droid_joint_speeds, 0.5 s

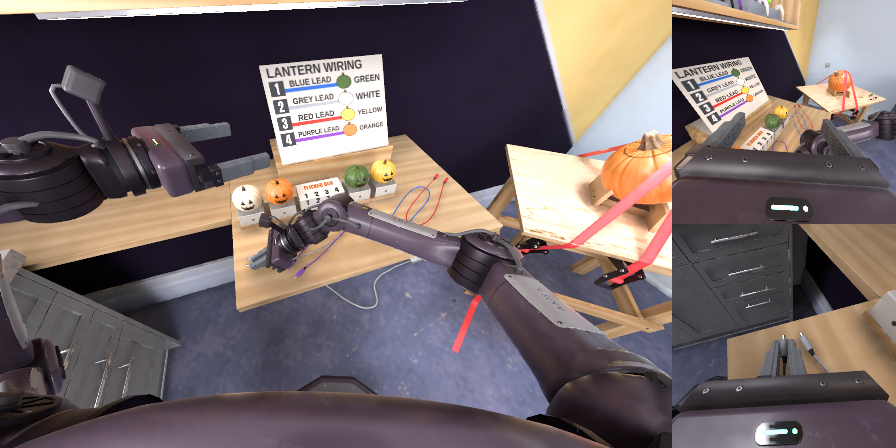R joints 63 7 -80 77 -47 5 -130, 437 234 36, -12 78 -61, 99 15 0, 11. L joints 17 50 28 141 -71 0 -87, 452 170 378, 71 -67 -19, -69 -72 -3, 110. Torso joints 680. Base. Camera 133 6 567, 65 2 -76, 4 -100 0

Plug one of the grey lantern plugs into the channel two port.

[0.03, 0.03, 0.03, 0.06, -0.03, -0.02, 0.06, 1.00, 0.00, 0.00, 0.00, 0.00, 0.00, 0.00, 0.00, 0.00, 0.000, 0.000, 0.000, 0.000]
